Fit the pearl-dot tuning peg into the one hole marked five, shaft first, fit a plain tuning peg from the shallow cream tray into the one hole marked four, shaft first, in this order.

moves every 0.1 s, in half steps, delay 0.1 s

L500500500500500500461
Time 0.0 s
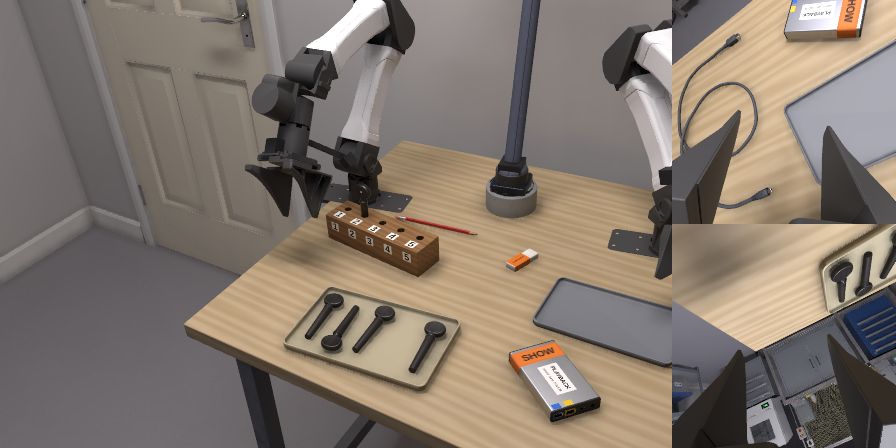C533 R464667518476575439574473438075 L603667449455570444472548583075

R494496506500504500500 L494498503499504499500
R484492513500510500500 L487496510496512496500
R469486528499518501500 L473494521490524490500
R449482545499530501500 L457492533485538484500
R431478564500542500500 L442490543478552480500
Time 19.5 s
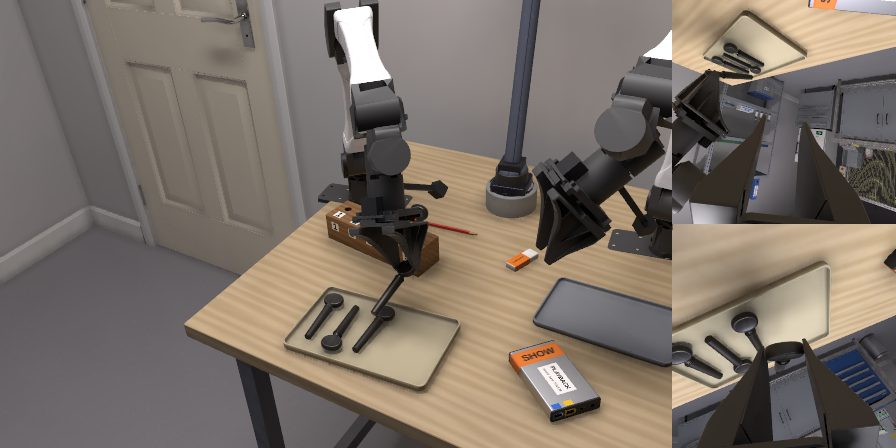C533 R509669478500587450577468445033 L555649447425566493508499400032

R489436595519548437500
R496444590519548437500
R502452588519548437500
R503460581519548437500
R506464578519548437500
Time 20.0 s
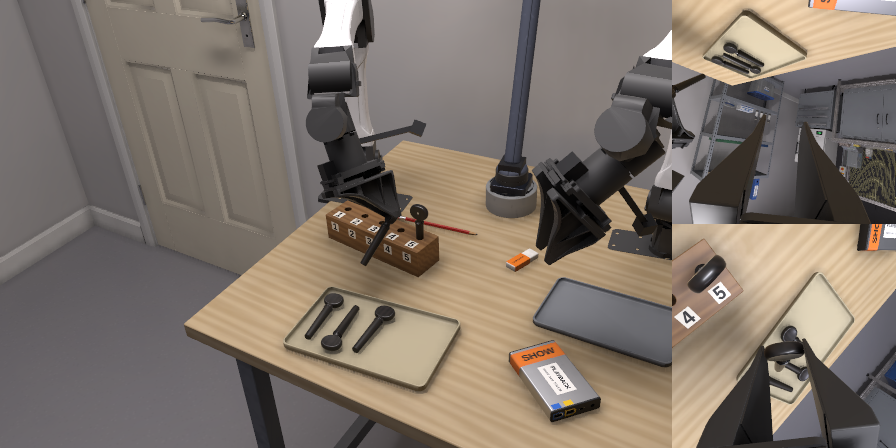C533 R506656498525587459532452418033 L555649447425566493508499400032

R511470574519548437500
R515474569519548437500
R516480562519548437500
R515484555516546439500
R511494543512538449500
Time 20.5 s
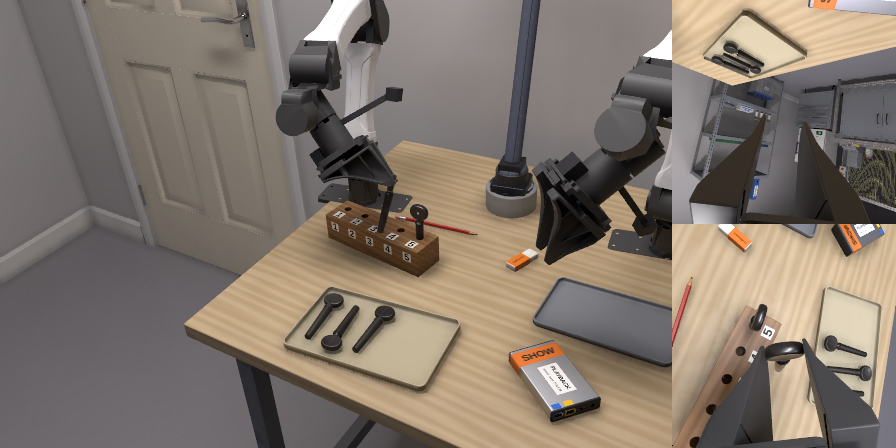C533 R508650513549576457480462410033 L555649447425566493508499400032

R508500528507528462500
R506506514505516476500
R504508507
R503506503500504494500
hold
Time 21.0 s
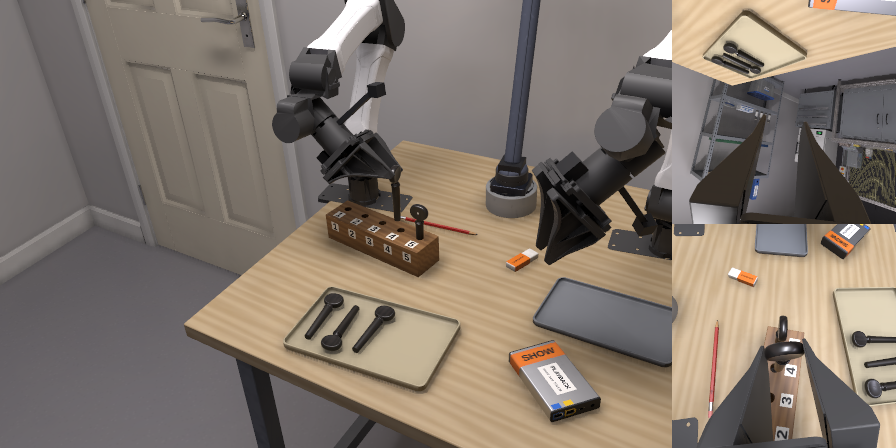C533 R510651519558566452455476414033 L555649447425566493508499400032

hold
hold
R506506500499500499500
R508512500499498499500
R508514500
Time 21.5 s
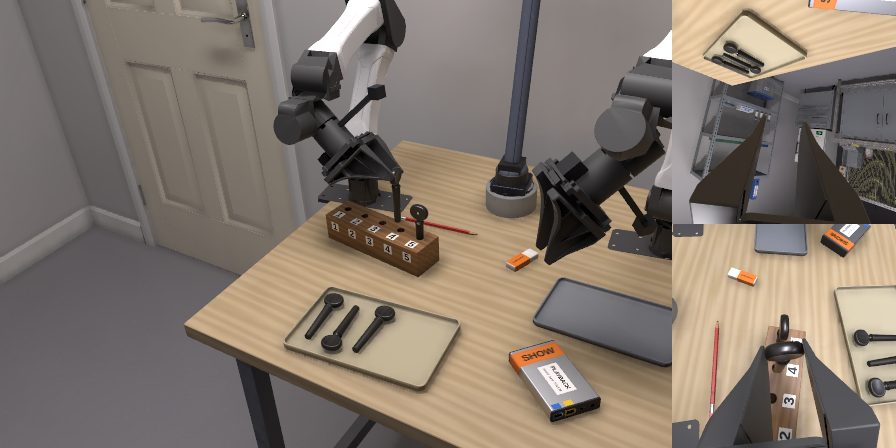C533 R510652519558565451454477414033 L555649447425566493508499400032

R507512499
hold
hold
hold
R500502500499500496500
R499502499497500491500
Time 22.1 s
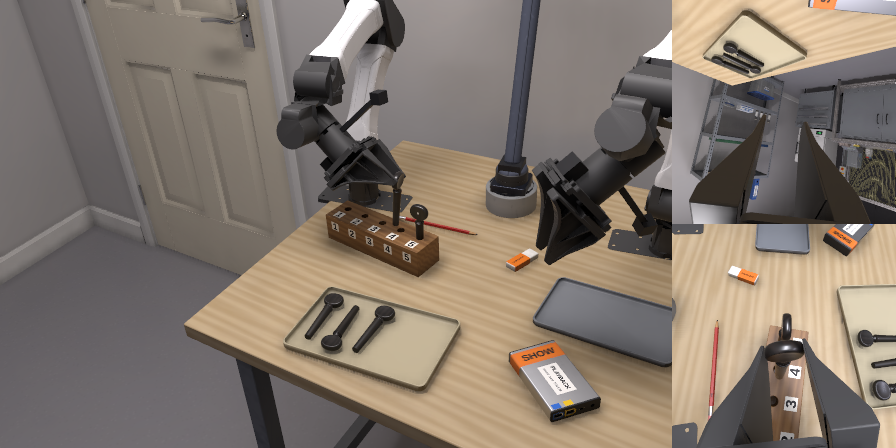C533 R511654519558565452455477414033 L555649447425566493508499400032

R500502497494500486500
R499500496493502484500
R500502497493500487500
R500504500
R500504500499500496500
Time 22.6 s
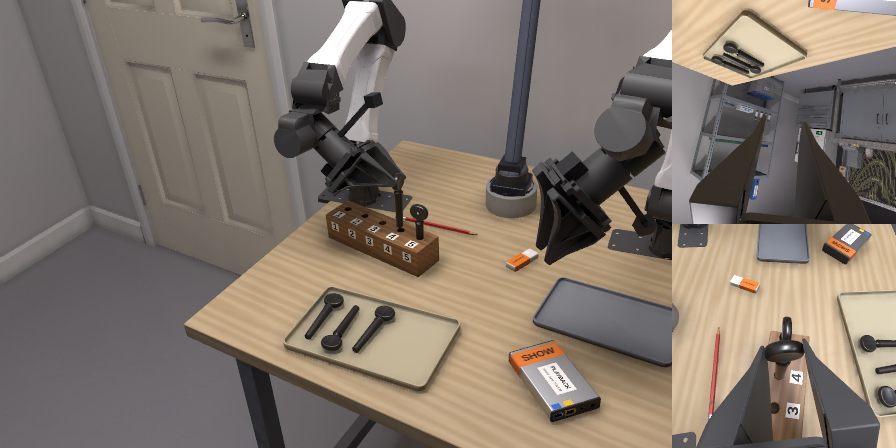C533 R511655519563559450453478415033 L555649447425566493508499400032

hold
hold
R500504500
R499510501
R499514501
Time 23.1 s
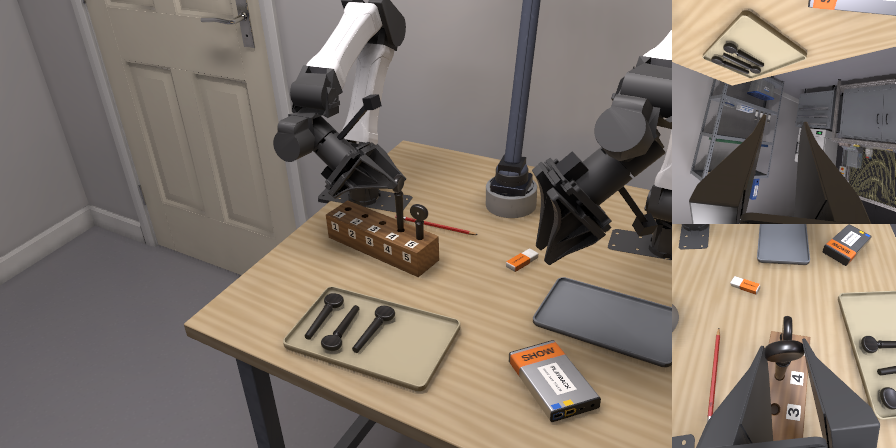C533 R511656519564558450453478415033 L555649447425566493508499400032

R500514500
R503516500499498499500
R504518501
R504514501
hold
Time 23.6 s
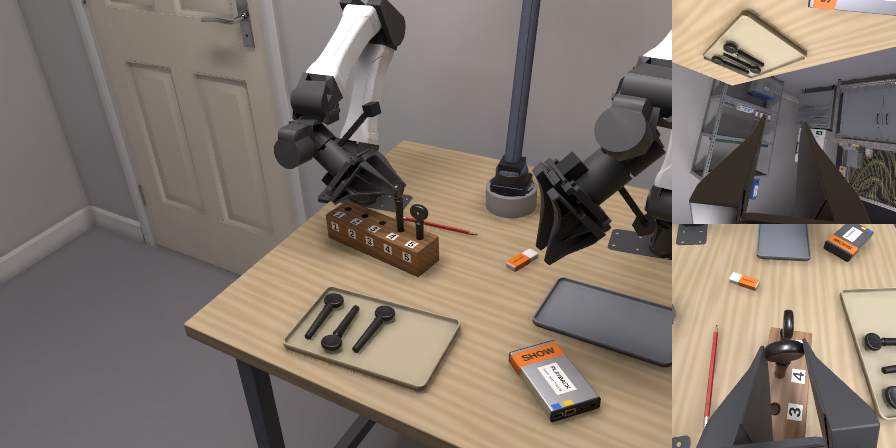C533 R511659519564558450453478415033 L555649447425566493508499400032

hold
R501500501
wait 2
R503512503
R501524501500498500500
R503532503
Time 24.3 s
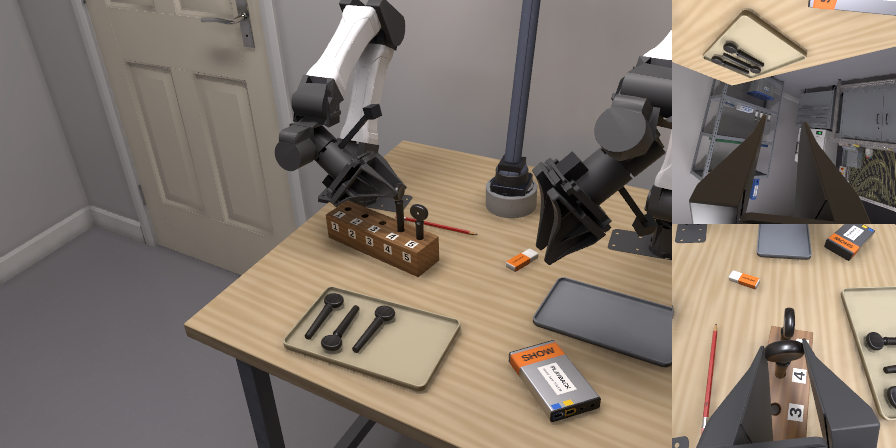C533 R511660519564558450453477415033 L555649447425566493508499400032

R501534501
R503530503
R501526501
R504520501
R503516500
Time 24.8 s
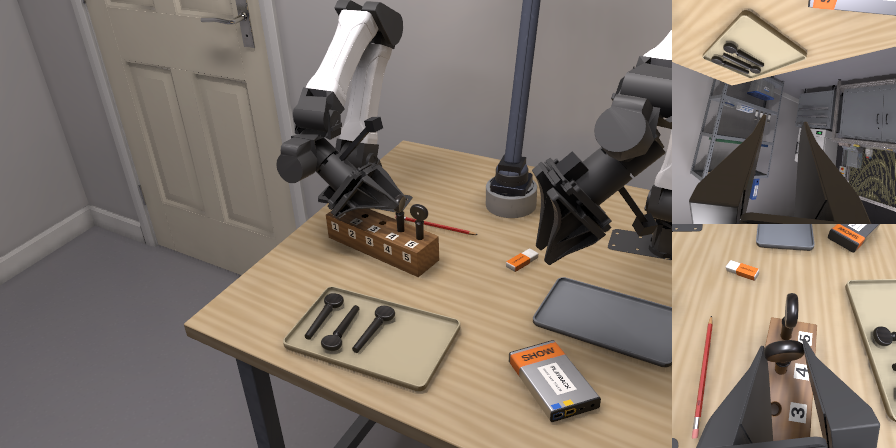C533 R511666519564558450454477414033 L555649447425566493508499400032

hold
hold
hold
R500500500500500500500
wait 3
R500500500500500500540
R500500500500500500540
R503500500500498500535
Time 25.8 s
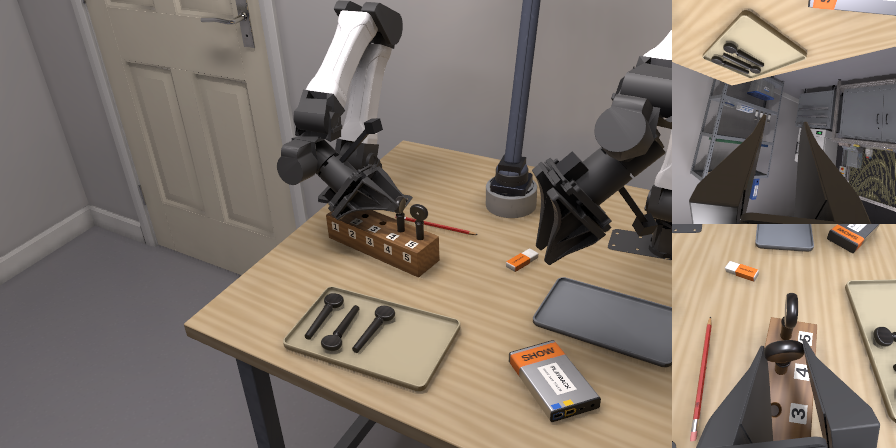C533 R511666519564557449453477415040 L555649447425566493508499400032

hold
R499498501500500500500
R493490504
R489478508500500500500
R479454512
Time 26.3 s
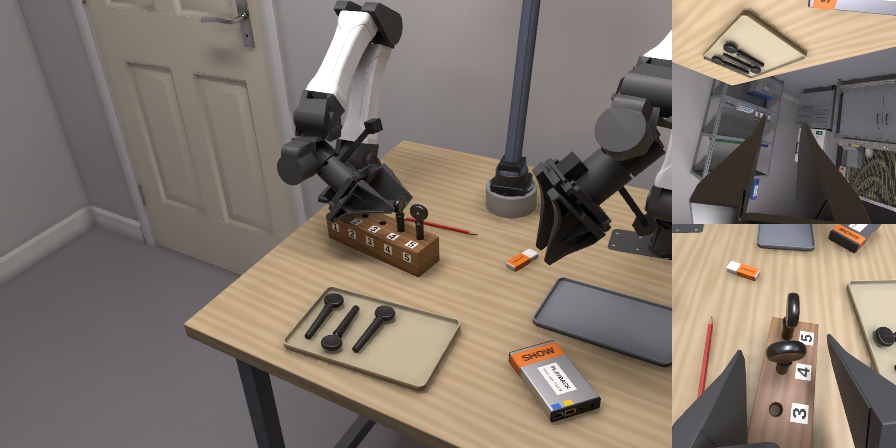C533 R511666519565557450453477414075 L555649447425566493508499400032

R473432518
R471412522
R471406522
R477418520
R483440514
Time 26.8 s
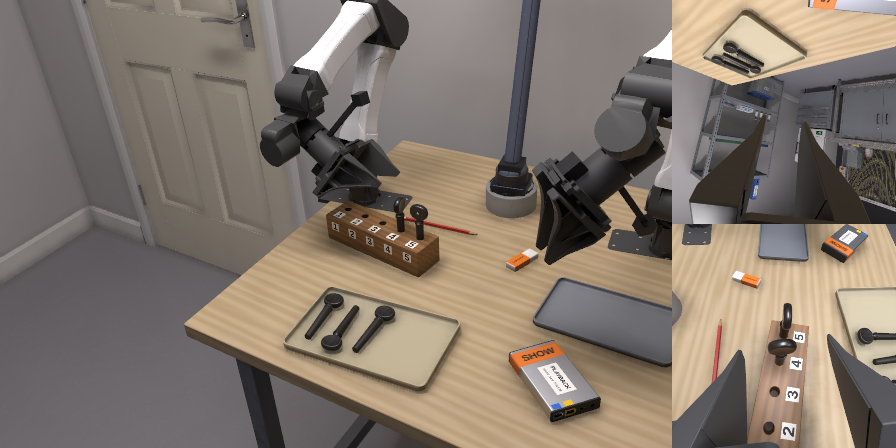C533 R506653523564558449453477415075 L555649447425566493508499400032

R490466507
R494484503
hold
hold
hold
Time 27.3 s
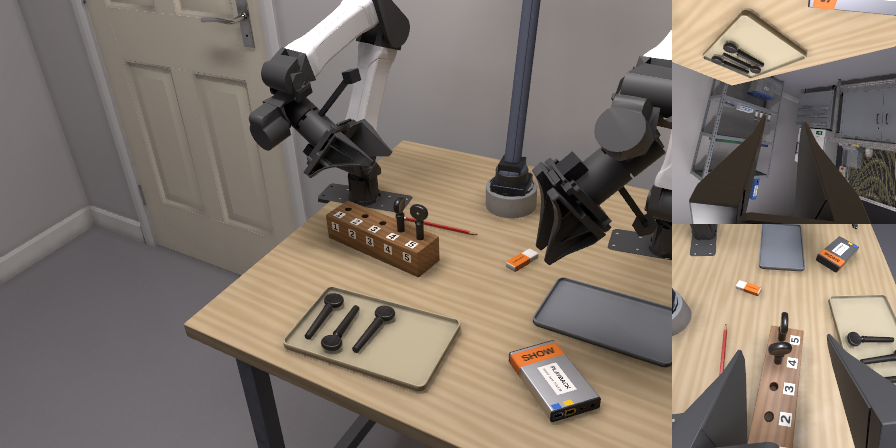C533 R504645525565557449453477415075 L555649447425566493508499400032

hold
hold
hold
hold
hold
